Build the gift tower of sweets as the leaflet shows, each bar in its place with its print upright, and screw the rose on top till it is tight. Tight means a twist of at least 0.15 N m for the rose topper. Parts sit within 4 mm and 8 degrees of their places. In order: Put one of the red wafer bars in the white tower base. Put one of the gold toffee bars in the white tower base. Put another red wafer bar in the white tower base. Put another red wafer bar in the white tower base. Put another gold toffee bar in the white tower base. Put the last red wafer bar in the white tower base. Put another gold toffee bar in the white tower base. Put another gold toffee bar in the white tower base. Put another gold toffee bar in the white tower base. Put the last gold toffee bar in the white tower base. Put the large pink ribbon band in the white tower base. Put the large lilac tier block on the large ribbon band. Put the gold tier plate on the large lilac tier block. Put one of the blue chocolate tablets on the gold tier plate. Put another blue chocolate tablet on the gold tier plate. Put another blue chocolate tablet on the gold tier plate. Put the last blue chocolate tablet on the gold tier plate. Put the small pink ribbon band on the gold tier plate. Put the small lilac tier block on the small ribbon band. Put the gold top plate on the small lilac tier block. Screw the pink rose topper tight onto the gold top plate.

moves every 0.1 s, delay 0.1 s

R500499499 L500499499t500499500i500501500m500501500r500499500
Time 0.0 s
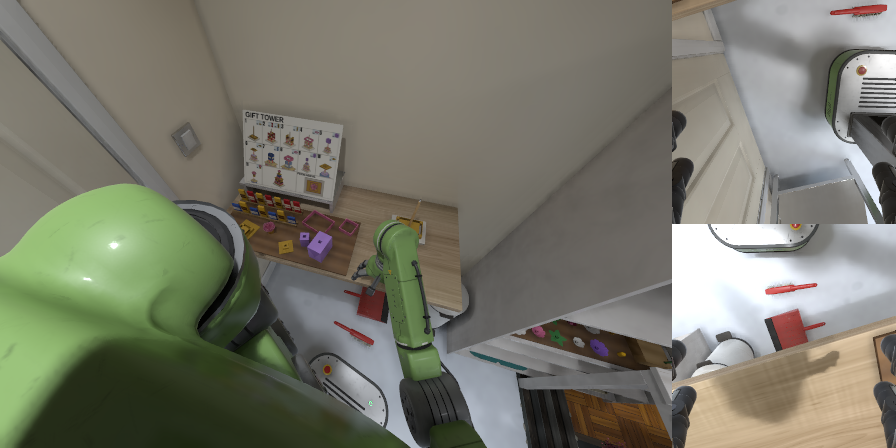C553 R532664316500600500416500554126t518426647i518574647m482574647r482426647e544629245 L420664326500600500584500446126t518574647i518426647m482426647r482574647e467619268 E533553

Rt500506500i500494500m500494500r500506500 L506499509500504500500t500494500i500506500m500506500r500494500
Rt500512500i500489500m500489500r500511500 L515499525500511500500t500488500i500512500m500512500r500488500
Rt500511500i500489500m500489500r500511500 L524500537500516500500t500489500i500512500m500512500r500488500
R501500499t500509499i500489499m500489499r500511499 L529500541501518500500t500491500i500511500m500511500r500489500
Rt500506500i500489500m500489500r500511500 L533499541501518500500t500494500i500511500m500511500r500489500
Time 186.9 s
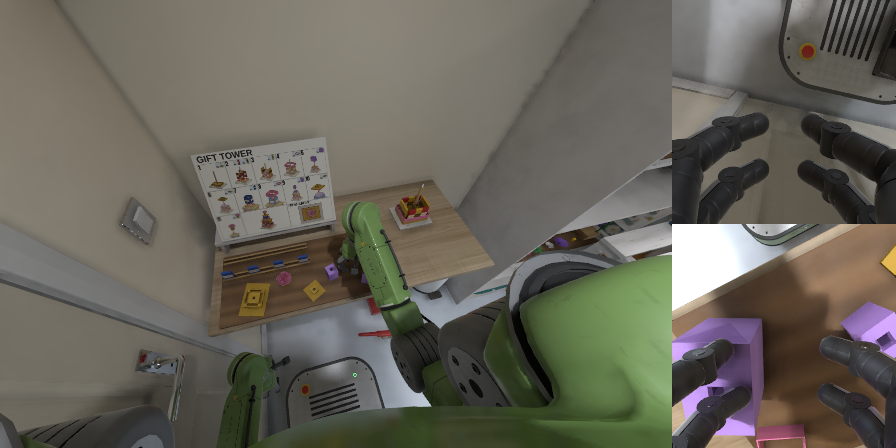C553 R517667334502600499401502517058t518461646i518535646m482535646r482465646e542623265 L444731261500600500543500410021t518518646i518482647m482482647r482518647e457635193 E486553

R500485500t500497500i500507500m500507500r500493500
R500491498t500496500i500507500m500507500r500494500
hold
hold
hold
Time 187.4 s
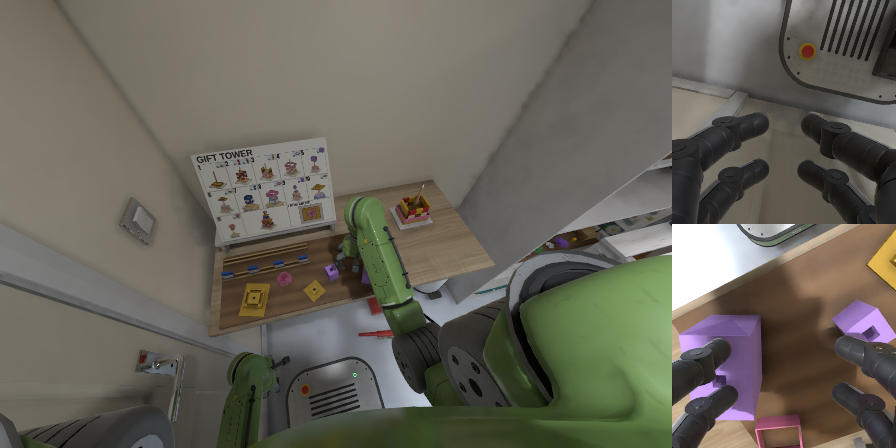C553 R516663334500600500401500517070t518457646i518543646m482543646r482457646e542621265 L444731261500600500543500410021t518518646i518482647m482482647r482518647e457635193 E486553

hold
hold
R501501500
R501501501
hold
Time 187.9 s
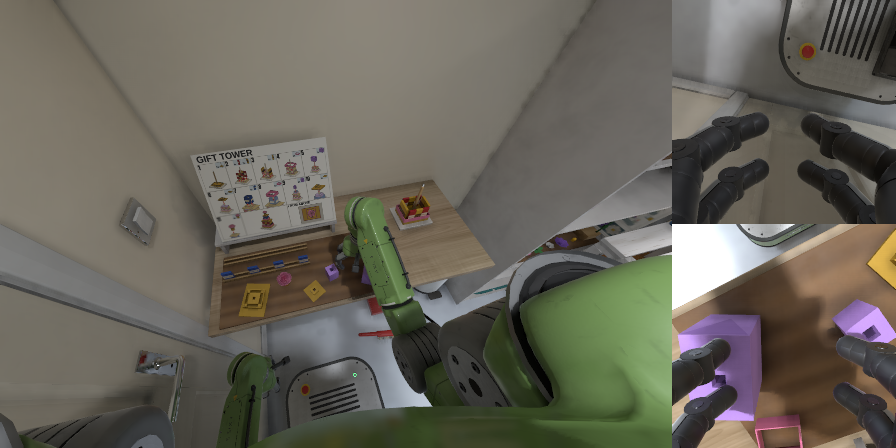C553 R516663334500600500401500517070t518457646i518543646m482544646r482457646e542621265 L444731261500600500543500410021t518518646i518482647m482482647r482518647e457635193 E486553

R501500500
hold
hold
B496498500
B486493500
B475489499
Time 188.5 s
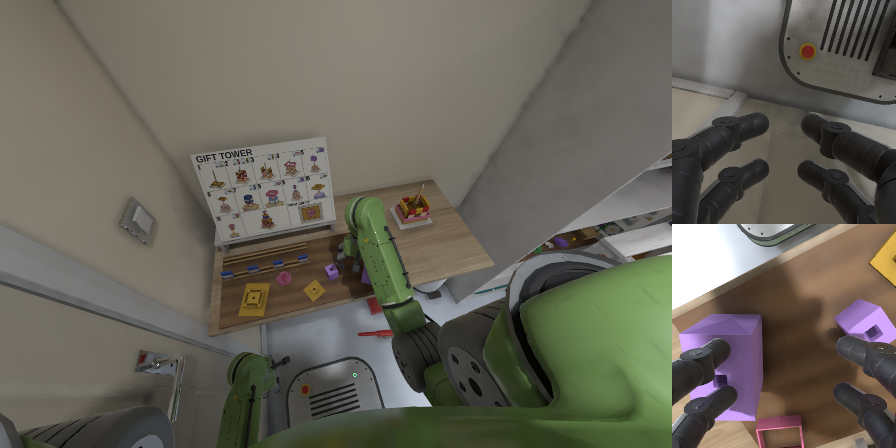C553 R517663334500600499401500517070t518457646i518543646m482544646r482457646e544621263 L445731260500600500543500410021t518518646i518482647m482482647r482518647e458634191 E486553

B472488499
B480491499
hold
hold
hold
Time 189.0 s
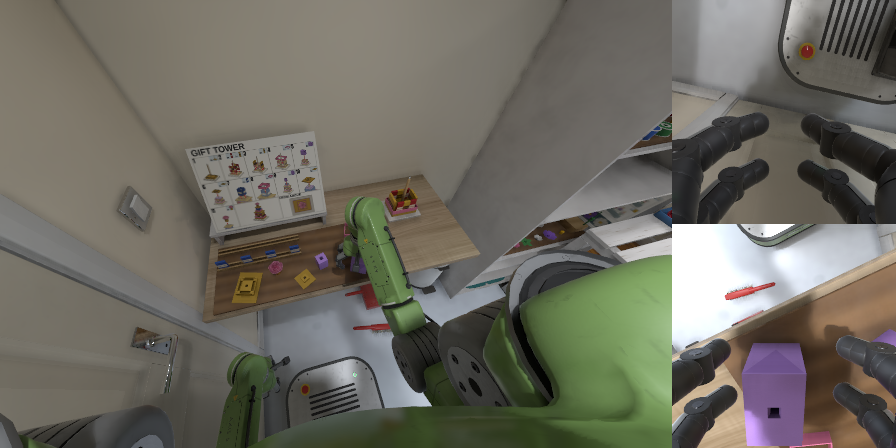C553 R516663336499600500401499517070t518457646i518543646m482544646r482457646e540622269 L443731263499600501543501410021t518518646i518482647m482482647r482518647e455635196 E486553

hold
hold
hold
hold
hold
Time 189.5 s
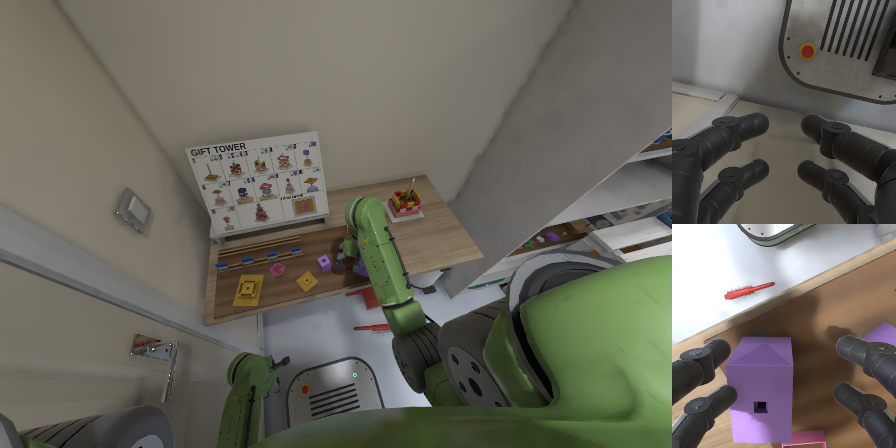C553 R517663335500600500401500517070t518457646i518543646m482544646r482457646e542621265 L444731261500600500543500410021t518518646i518482647m482482647r482518647e457634193 E486553

hold
hold
R503496512
R509491522500500501500
R513491524500501502500
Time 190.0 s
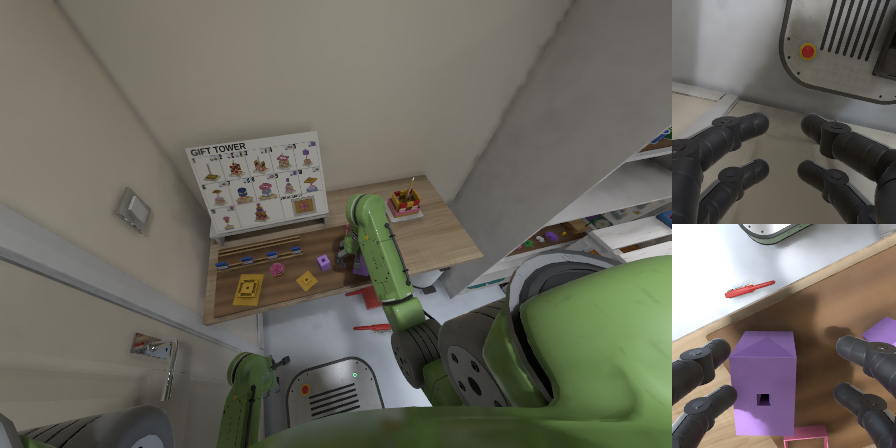C553 R519661339499600500401500517070t518457646i518543646m482544646r482457646e542620269 L444731261500600500543500410021t518518646i518482647m482482647r482518647e457635193 E486553

R513493521500501502500
R511496517
R507497512 L500500499
R503499506500500500500
R501499501
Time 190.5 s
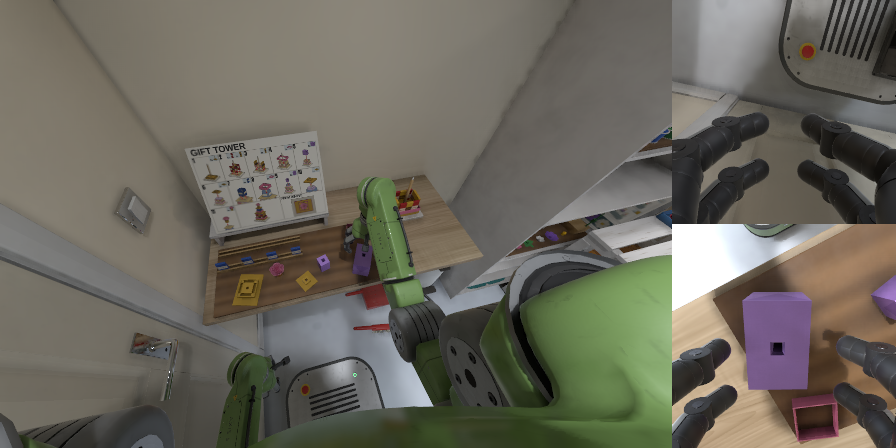C553 R523659347497600499402498518070t518457646i518543646m482544646r482457646e541618276 L444731261500600500543500410021t518518646i518482647m482482647r482518647e457634193 E486553

hold
hold
hold
hold
R501507498501501499500
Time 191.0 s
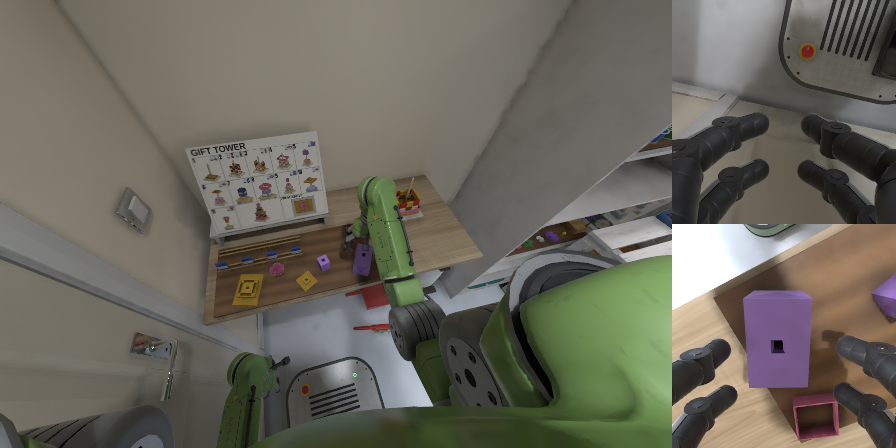C553 R523659347497600499402498518070t518457646i518543646m482544646r482457646e541618276 L444731261500600500543500410021t518518646i518482647m482482647r482518647e457634193 E486553

R502514496501503498500
R502517496
R501517498
R500515500
R500513500
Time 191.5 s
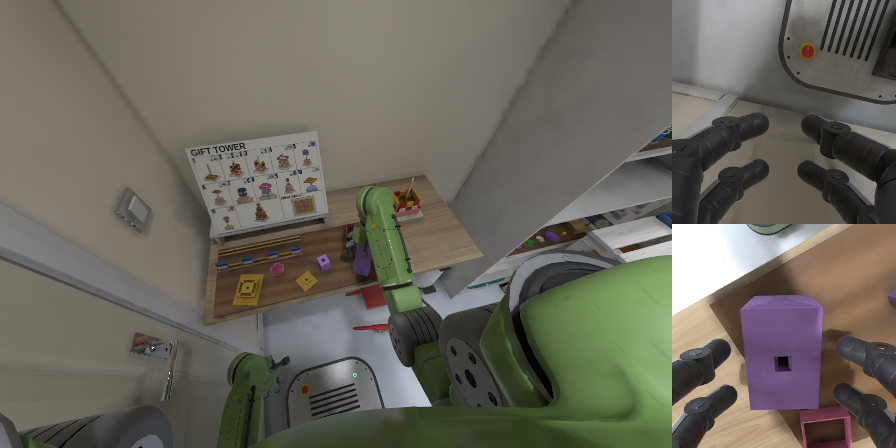C553 R524668347499600500402499520070t518457646i518543646m482544646r482457646e541623274 L444731261500600500543500410021t518518646i518482647m482482647r482518647e457634193 E486553

R500510499
R500507499
hold
hold
hold
hold
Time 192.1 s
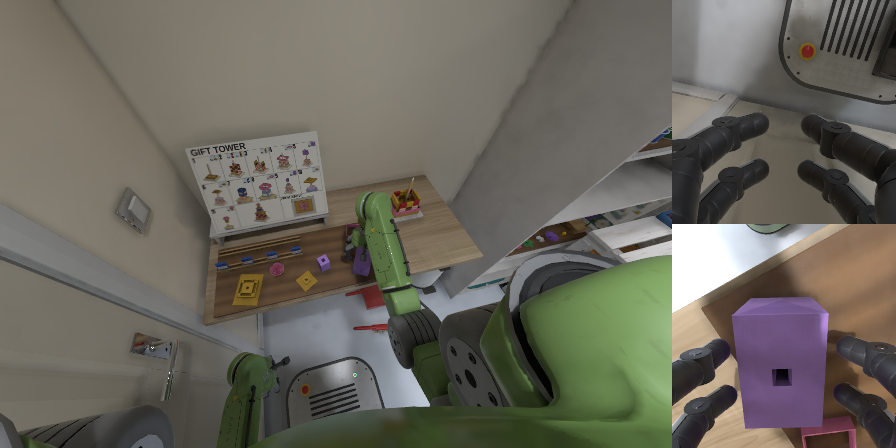C553 R524671346499600500402499520070t518457646i518543646m482544646r482457646e541625273 L444731261500600500543500410021t518518646i518482647m482482647r482518647e457634193 E486553

hold
Rt500505500i500495500m500495500r500505500
hold
Rt500505500i500495500m500495500r500505500
Rt500505500i500495500m500495500r500505500
Rt500505500i500495500m500495500r500505500
Rt500505500i500495500m500495500r500505500
Rt500505500i500495500m500495500r500505500
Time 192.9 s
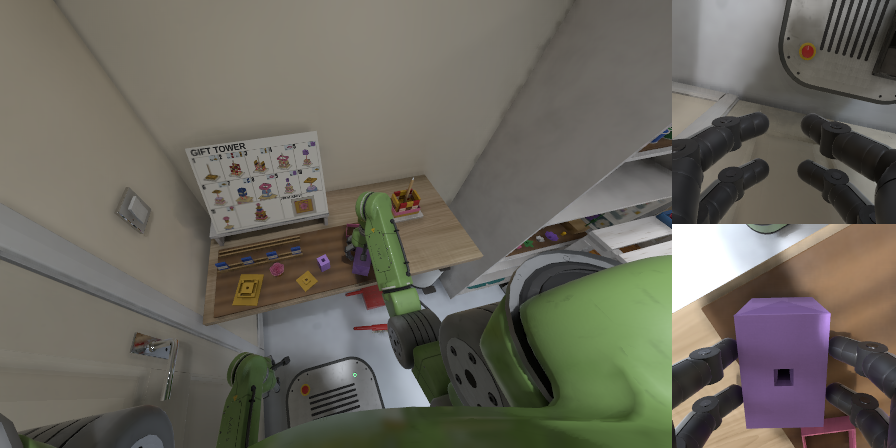C553 R524671346499600500402499520055t518465647i518536646m482536646r482465646e541625273 L444731261500600500543500410021t518518646i518482647m482482647r482518647e457634193 E486553

Rt500502500i500496500m500497500r500503500
Rt500507498i500488498m500489498r500511498
Rt500513497i500480496m500481496r500519496
R500499499t500515496i500479495m500479495r500521495
R500496499t500514497
R500491500
R501487500
R501483499
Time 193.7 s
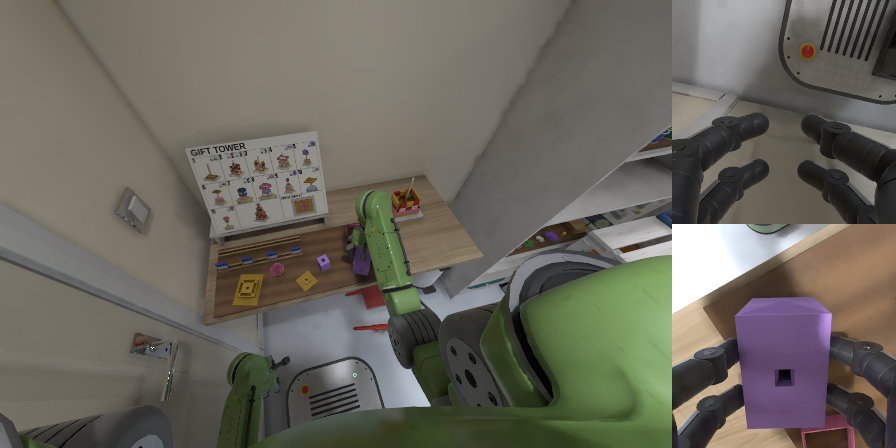C553 R524668347499600500402499520051t518467646i518534646m482534646r482467646e541624274 L444731261500600500543500410021t518518646i518482647m482482647r482518647e457634193 E486553

R500478499
R500480500
R500488500
R500494499
hold
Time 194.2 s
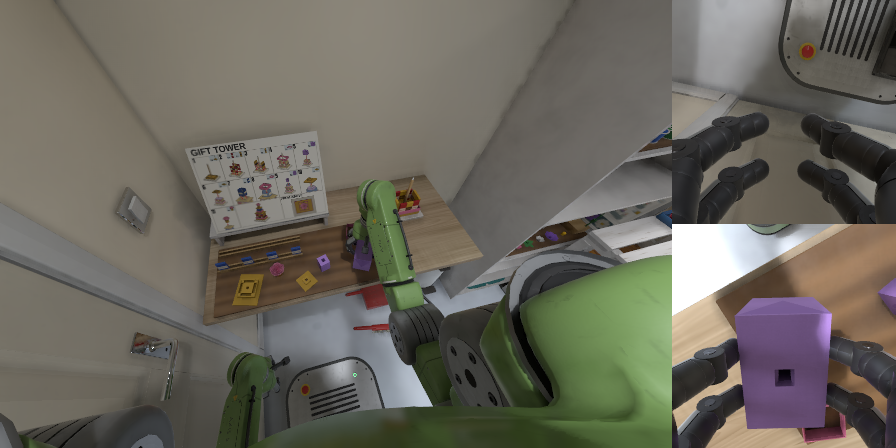C553 R524660347499600500402499520051t518467646i518534646m482534646r482467646e541620275 L444731261500600500543500410021t518518646i518482647m482482647r482518647e457634193 E486553

hold
hold
R500500500 B504502500
B514507501
B524511501
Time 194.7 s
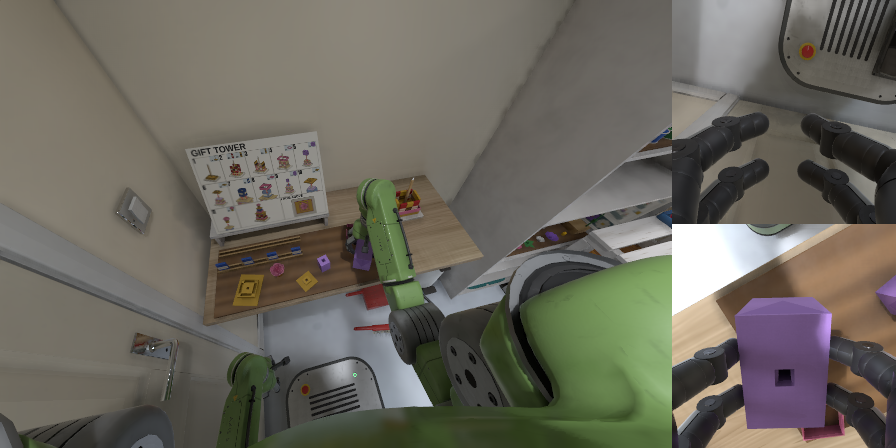C553 R523659347499600500402499520051t518467646i518534646m482534646r482467646e540619277 L443731262499600501543501410021t518518646i518482647m482482647r482518647e455635195 E486553

B527513501
B520509501
hold
hold
hold
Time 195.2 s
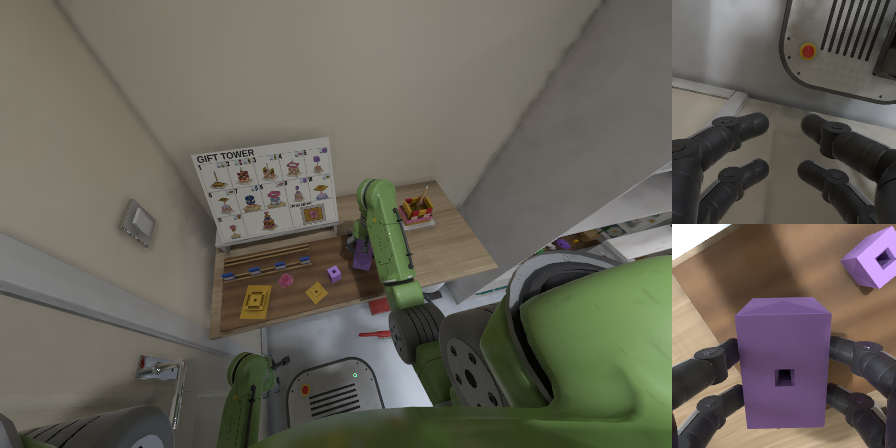C554 R525660345500600499402500520051t518467646i518534646m482534646r482467646e544619271 L446731259501600499543499410021t518518646i518482647m482482647r482518647e460634189 E486553

hold
hold
hold
hold
hold
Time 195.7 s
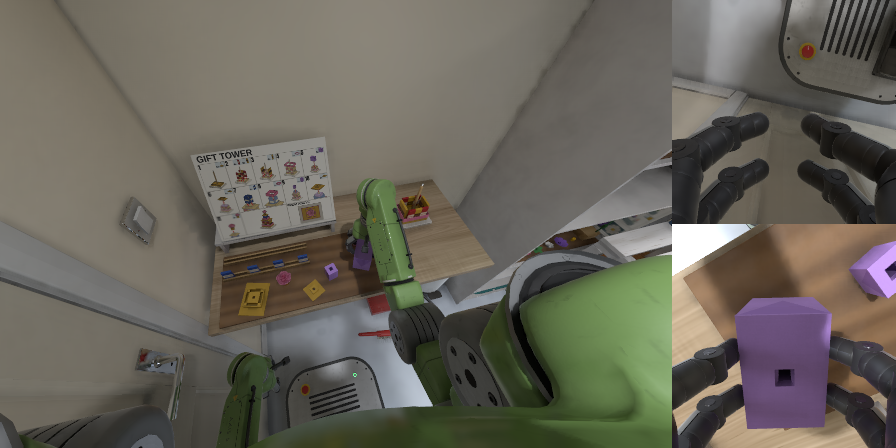C553 R524660346499600500402499520051t518467646i518534646m482534646r482467646e541619274 L444731261500600500543500410021t518518646i518482647m482482647r482518647e457634192 E486553

hold
hold
R509489505500504500500
R516479516500509500500e501482514 Le500501500
R523471525500513500500e503476521 Le501501500
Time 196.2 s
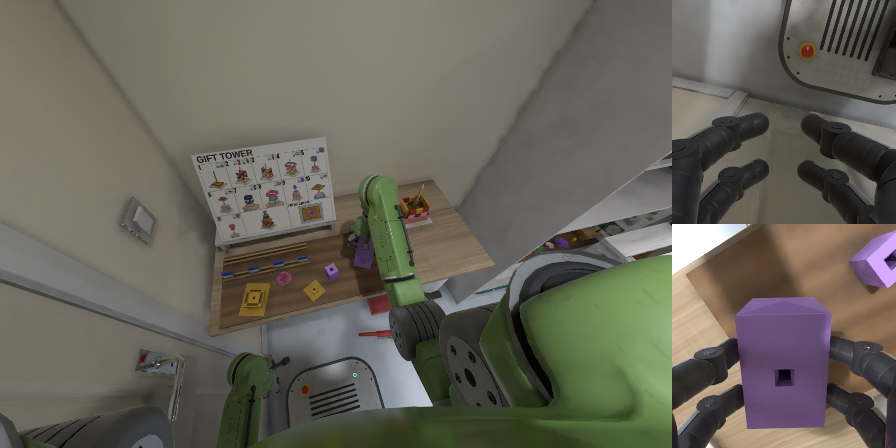C553 R527656350499600500404499527051t518467646i518534646m482534646r482467646e541616278 L444731261500600500543500410021t518518646i518482647m482482647r482518647e457635193 E486553

R528469530500515500500e504475527 Le500501500
R530468531500517500500
R531468531500518500500
R532468531501519500500
R532470531501519499500
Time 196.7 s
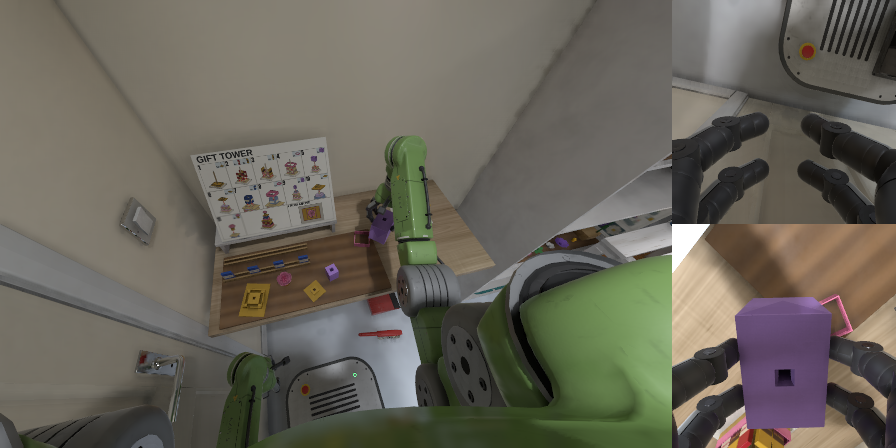C553 R543639367498600499417499556051t518467646i518534646m482534646r482467646e545602294 L444731261500600500543500410021t518518646i518482647m482482647r482518647e457635193 E486553

R531471531501519499500e511473531 Le500500499
R530473531501519500500e512469529 Le500500499
R531473531501519500500e514468529 Le500500499
R532474531501518499500e515473531
R533476532501519499500e516477533
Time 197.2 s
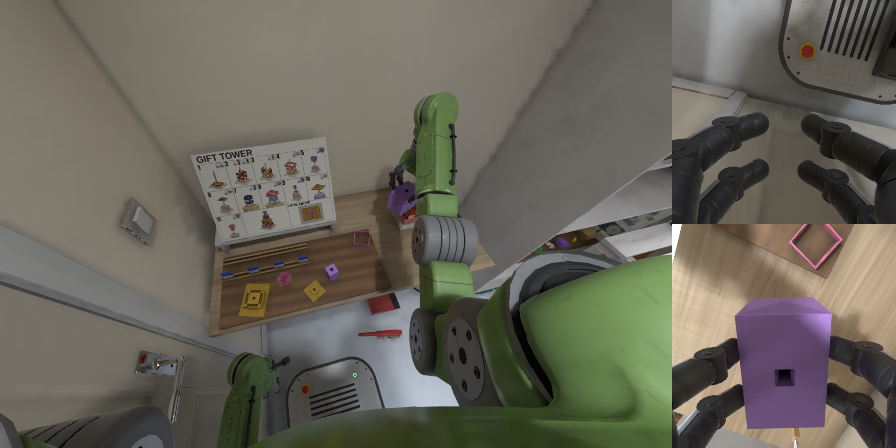C553 R560624384499600499442500581051t518467646i518534646m482534646r482467646e552586312 L444731261500600500543500410021t518518646i518482647m482482647r482518647e457635192 E486553

R535478533502519499500
R536482534502518500500
R535488533502516500500
R530498526502513499500
R522508517502510499500
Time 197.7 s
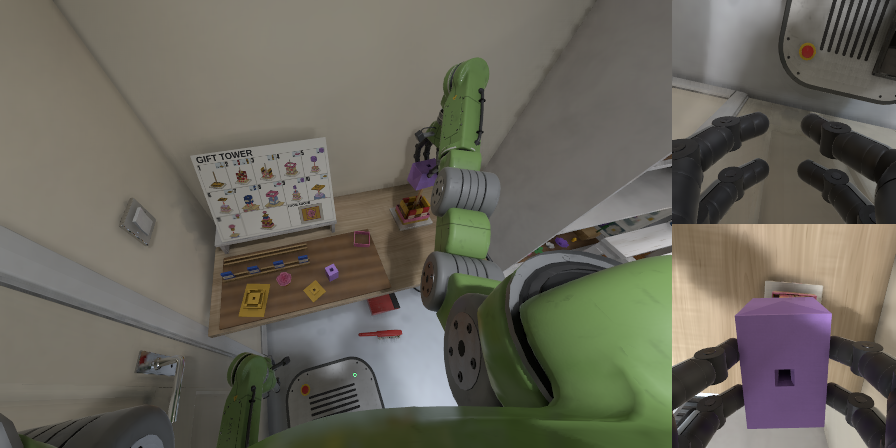C553 R578617401499600499470500595051t518467646i518534646m482534646r482467646e562576329 L444731260500600500543500410021t518518646i518482647m482482647r482518647e457635192 E486553

R511513509502506499500
R503513503
R499509499
R498503498501500500500
hold
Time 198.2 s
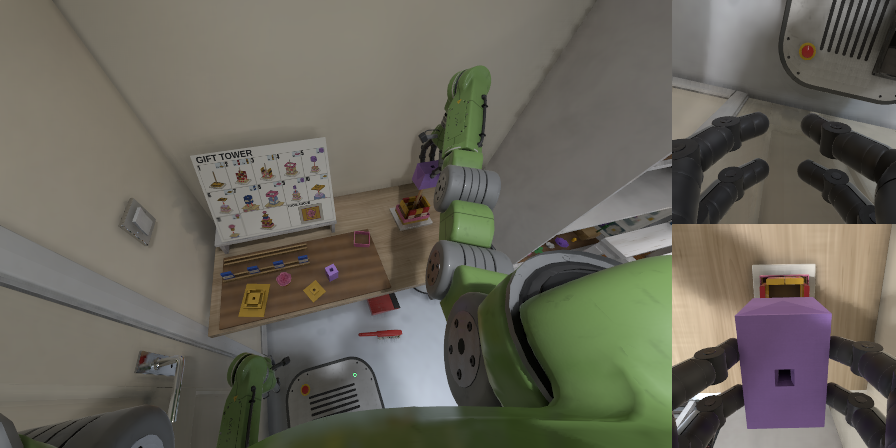C553 R582622404499600501475499597051t518467646i518534646m482534646r482467646e564579331 L444731260500600500543500410021t518518646i518482647m482482647r482518647e457635192 E486553

hold
hold
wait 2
R498498498
hold
hold
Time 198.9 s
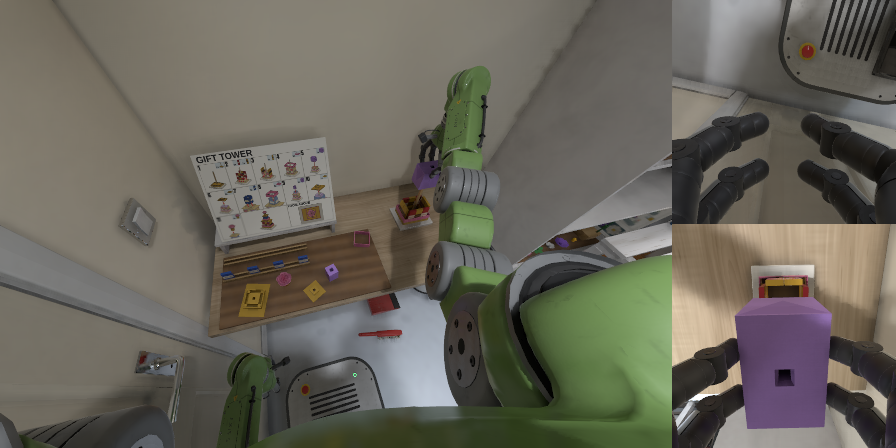C553 R581622404499600501475499597051t518467646i518534646m482534646r482467646e564579331 L444731261500600500543500410021t518518646i518482647m482482647r482518647e457635192 E486553

hold
R499501499
R498504500
R498506499
R499507499
R499509499500500500500
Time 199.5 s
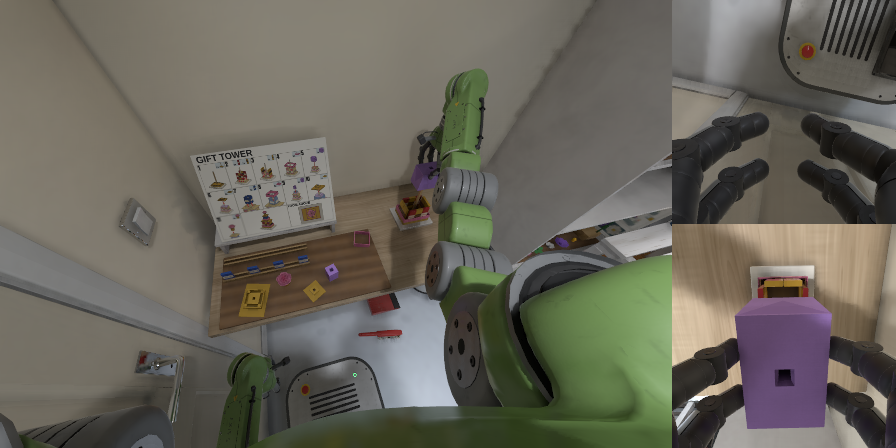C553 R581625404499600501475499597051t518467646i518534646m482534646r482467646e563581331 L444731260500600500543500410021t518518646i518482647m482482647r482518647e457635192 E486553

R499511498
R499516498
R499520498
R499526498
R500530498
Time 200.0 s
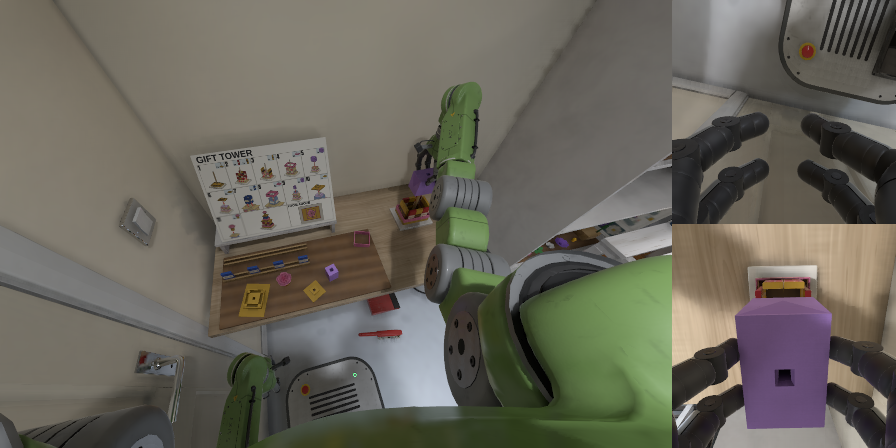C553 R581634404499600501475499597051t518467646i518534646m482534646r482467646e563588330 L444731260500600500543500410021t518518646i518482647m482482647r482518647e457635192 E486553

R499530498
R499527498
R500521498
R500516498
R499512498
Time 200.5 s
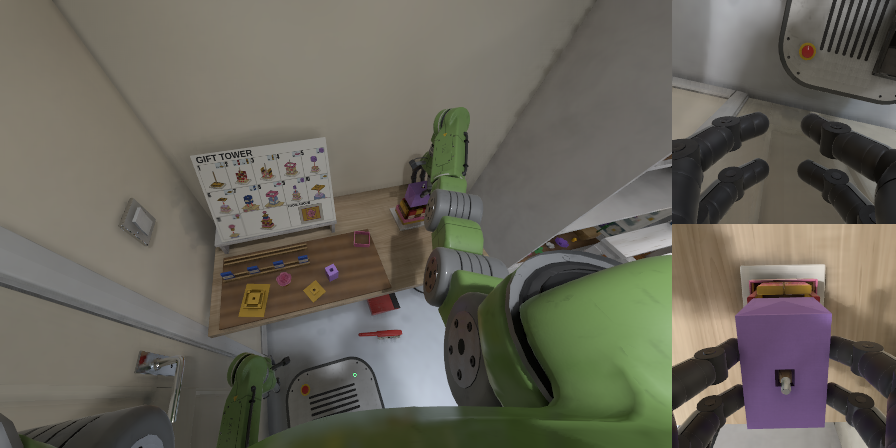C553 R581648404499600501475499597051t518467646i518534646m482534646r482467646e563595329 L444731260500600500543500410021t518518646i518482647m482482647r482518647e457635192 E486553

R499508498
R499504498
hold
R500500498
hold
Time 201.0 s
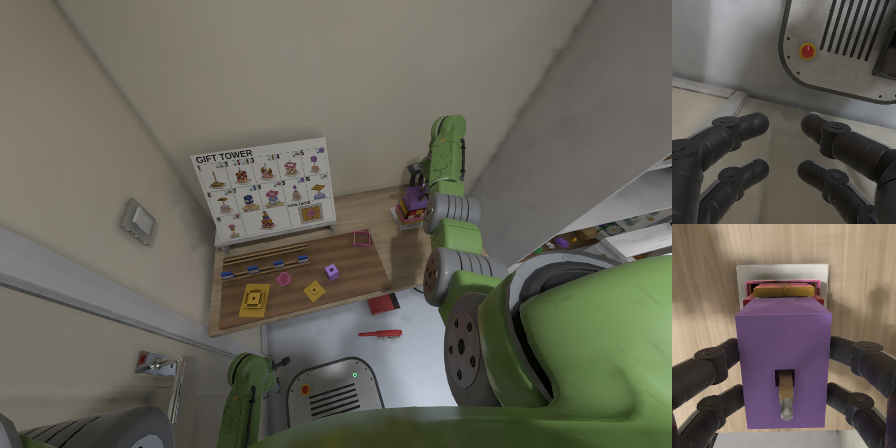C553 R581652404499600501475499597051t518467646i518534646m482534646r482467646e563596329 L444731260500600500543500410021t518518646i518482647m482482647r482518647e457635192 E486553

hold
hold
R499504498
R499510498
R500517498
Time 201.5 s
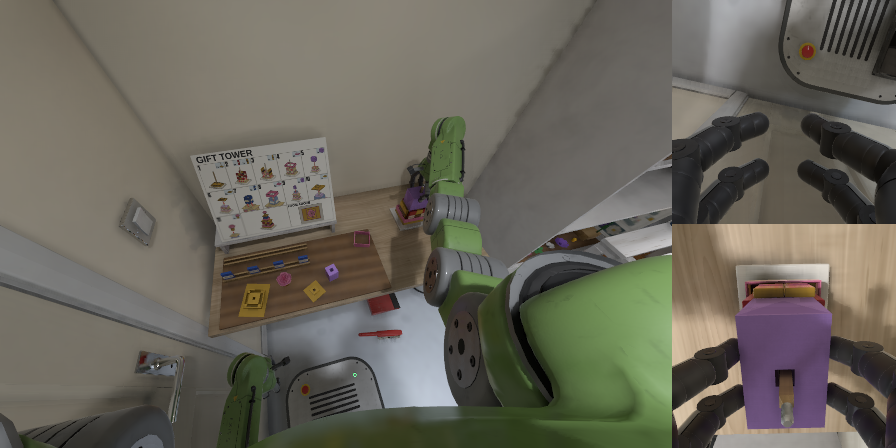C553 R581654404499600501475499597051t518467646i518534646m482534646r482467646e563597329 L444731260500600500543500410021t518518646i518482647m482482647r482518647e457635192 E486553

R500522498
R499520498
R499516498
R500511498
R499508498
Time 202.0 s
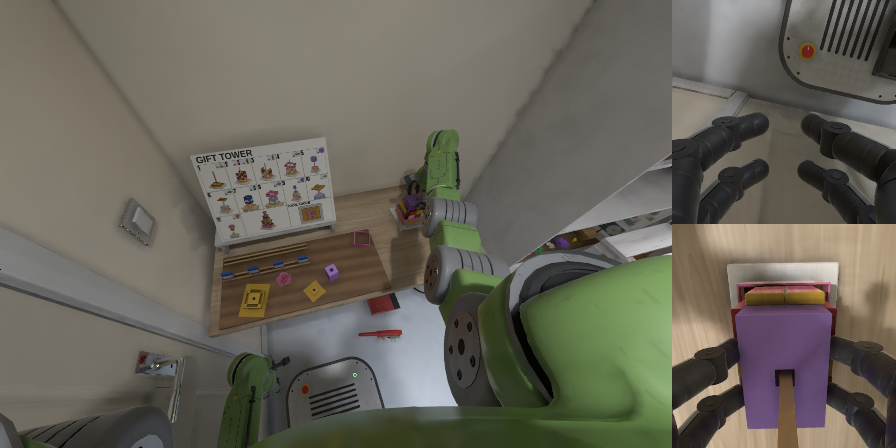C553 R581664404499600501475499597051t518467646i518534646m482534646r482467646e563599328 L444731260500600500543500410021t518518646i518482647m482482647r482518647e457635192 E486553

hold
hold
Rt500510498i500484497m500485497r500515497
Rt500503499i500494499m500495499r500505499
Rt500499500i500501500m500501500r500499500
Rt500499500i500501500m500501500r500499500
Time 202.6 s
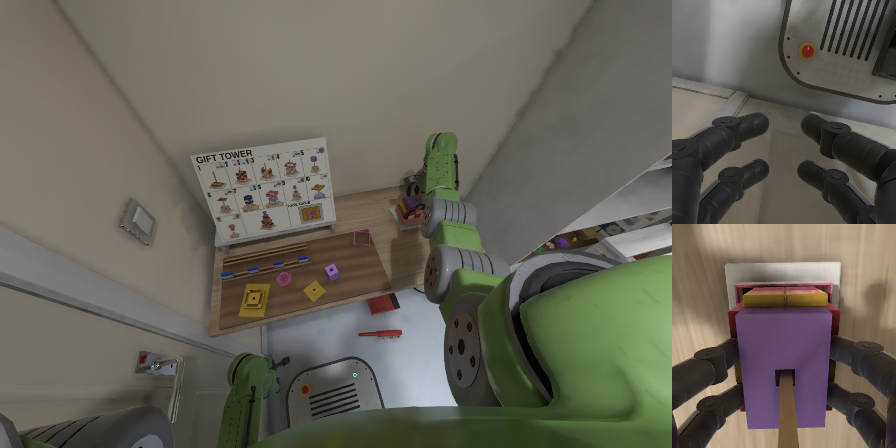C553 R581665404499600501475499597053t518466646i518536646m482535646r482466646e563600329 L444731261500600500543500410021t518518646i518482647m482482647r482518647e457635192 E486553

Rt500498500i500501500m500501500r500498500
Rt500498500i500502500m500502500r500498500
Rt500494500i500505500m500505500r500494500
R500500499t500491500i500510500m500510500r500488500
Ri500507500m500507500r500487500
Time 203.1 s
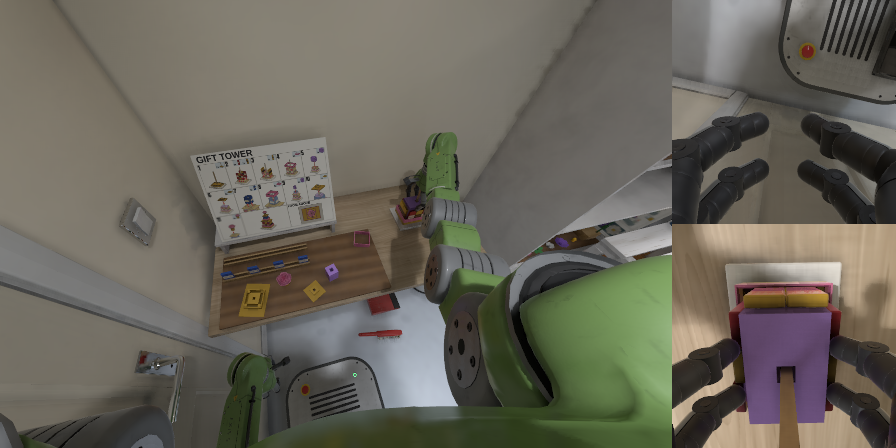C553 R581665404499600501475499597062t518462646i518539646m482539646r482463646e563600329 L444731261500600500543500410021t518518646i518482647m482482647r482518647e457635192 E486553

Rr500489500
Rr500497500
Rr500502500
hold
hold
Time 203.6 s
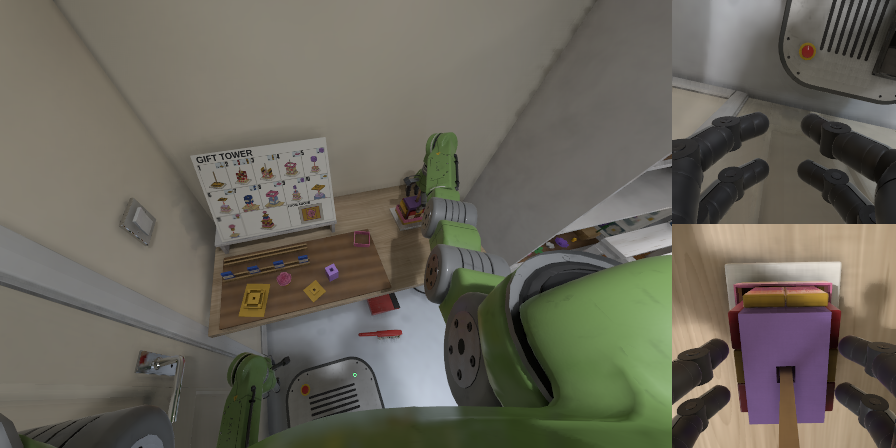C553 R581665404499600501475499597073t518456646i518545646m482545646r482453646e563599329 L444731261500600500543500410021t518518646i518482647m482482647r482518647e457635192 E486553

R499497498
R499484498
R497471497
R485470491
R469480481499498500500
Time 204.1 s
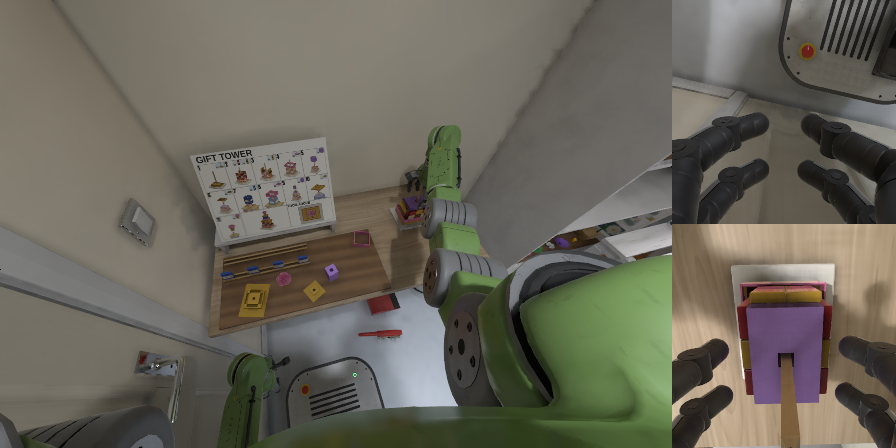C553 R578656403499600501475498597073t518456646i518545646m482545646r482454646e561601327 L444731260500600500543500410021t518518646i518482647m482482647r482518647e456635192 E486553

R456489473499495500500e477519478 Le500501501
R449496469499492500500e474519473 Le500502501
R445500467499490500500
R445501467499488500500
R446502467499486500500
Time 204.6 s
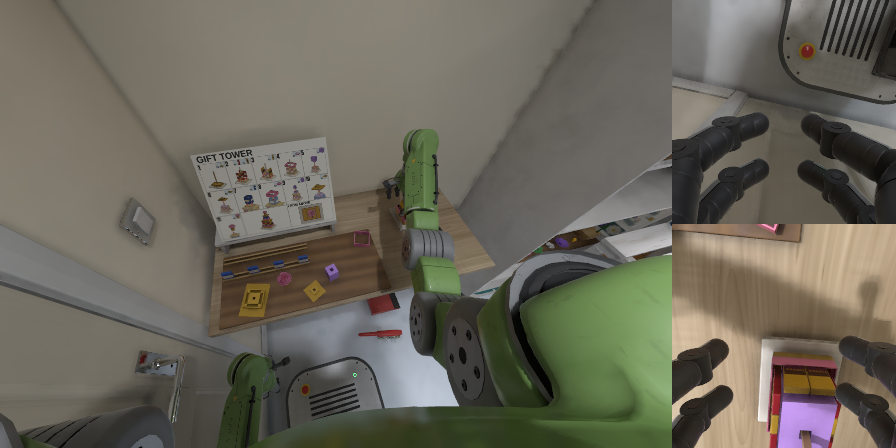C553 R553654387500600502461498592073t518456646i518545646m482545646r482454646e549612312 L444731261500600500543500410021t518518646i518482647m482482647r482518647e457635192 E486553

R446503467499485500500
R446503467498485500500
R446504467498484501500
R446504467499483501500e483500475 Le500501500
R447504467499483500500e484499476
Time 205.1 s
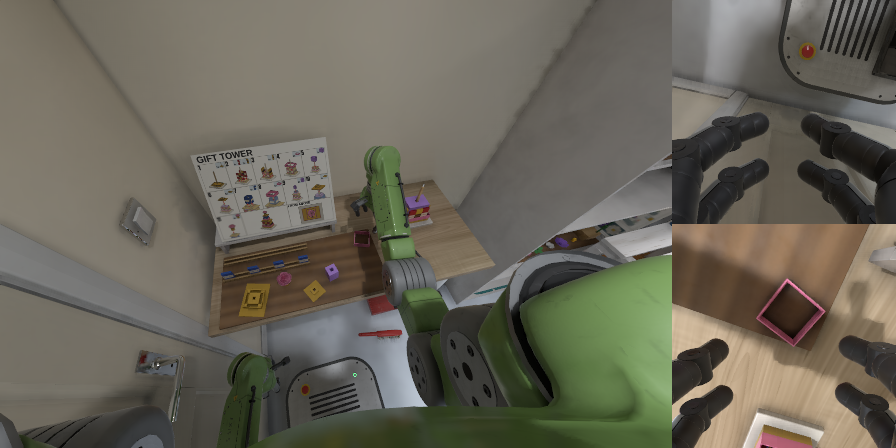C553 R524656370500600501436499577073t518456646i518545646m482545646r482454646e538616297 L444731261500600500543500410021t518518646i518482647m482482647r482518647e457635192 E486553

R447504467499482500500e484503480
R447505467499482501500e485505482
R447505467499482501500e486504484
R448505467499482500500e486503486
R448506467500483500500e485503488
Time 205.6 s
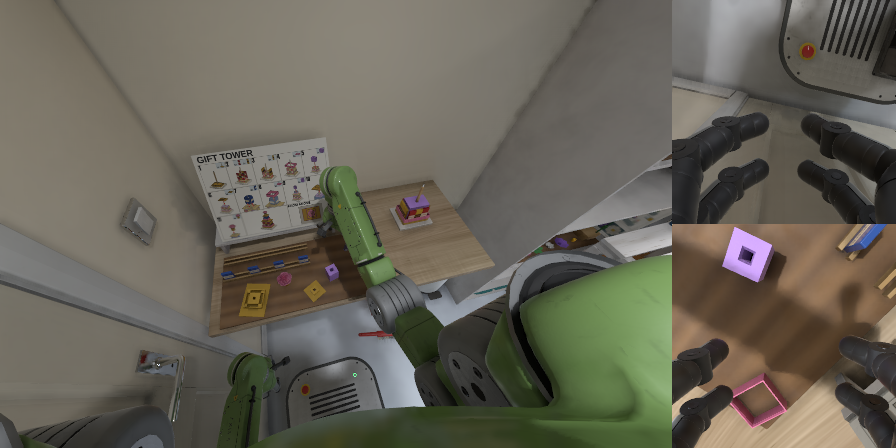C553 R496659352501600500414500551073t518456646i518545646m482545646r482454646e530619287 L444732261500600500543500410021t518518646i518482647m482482647r482518647e457635193 E486553

R448506467500483501500e485503489
R448505467499483501500
R448505468499484501500
R448506468500485501500
R448507467500486501500
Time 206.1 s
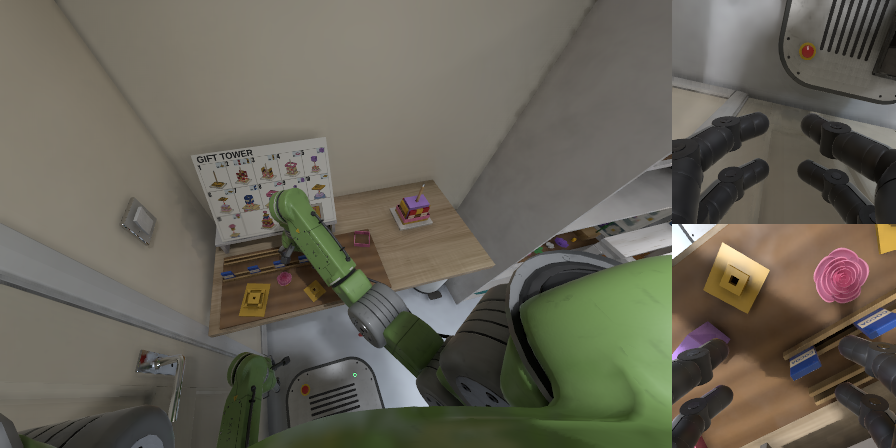C553 R467662335501600500403501523073t518456646i518545646m482545646r482454646e520620283 L444731261500600500543500410021t518518646i518482647m482482647r482518647e457635192 E486553

R449507467500487501500
R449506468500488501500
R450506468500490501500
R453506470500492501500
R461505475500495501500
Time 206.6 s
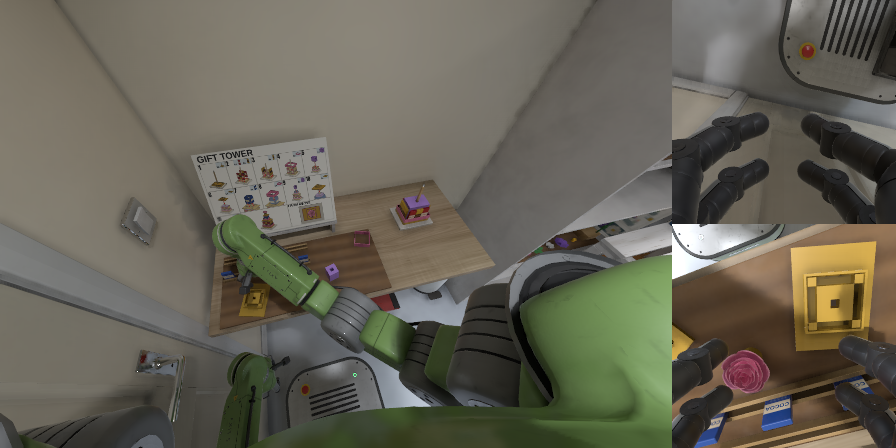C553 R440666318502600500400502503073t518456646i518545646m482545646r482454646e505619280 L444731261500600500543500410021t518518646i518482647m482482647r482518647e457635193 E486553

R471505482
R485508490
R496511497
R501507500
R501502500
